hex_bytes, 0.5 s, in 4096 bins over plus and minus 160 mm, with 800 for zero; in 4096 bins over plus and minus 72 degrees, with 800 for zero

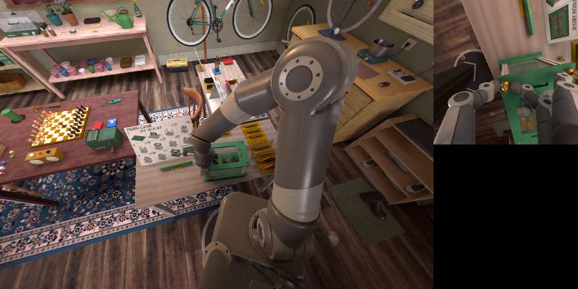R -59 741 314, 0 100 1, 12 -1 99, 20, tips 0 -23 175, 30 106 172, 0 20 176, -30 96 176. Base. Head 16 58. Camera 946, 0 85 52, 100 0 0

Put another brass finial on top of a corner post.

86F9644F580A7FB997D378007E380E8008B876680082981080094A728800800800800800
